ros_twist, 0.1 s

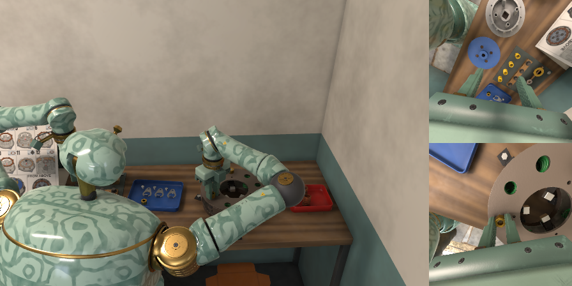R 483 -225 114, 0 0 -100, 84 -55 0, 18. L 359 200 205, 0 0 -100, 77 64 0, 66. Base. Camera -513 -494 991, 81 22 -55, 27 -96 2

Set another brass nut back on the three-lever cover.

right_twist: {linear: {x: 0.000, y: 0.000, z: 0.000}, angular: {x: 0.00, y: 0.00, z: -2.25}}
right_gripper: {position: 0.000}
left_twist: {linear: {x: 0.000, y: 0.000, z: 0.000}, angular: {x: 0.00, y: 0.00, z: 0.00}}
left_gripper: {position: 0.066}
cmd_vel: {linear: {x: 0.000, y: 0.000}, angular: {z: 0.00}}
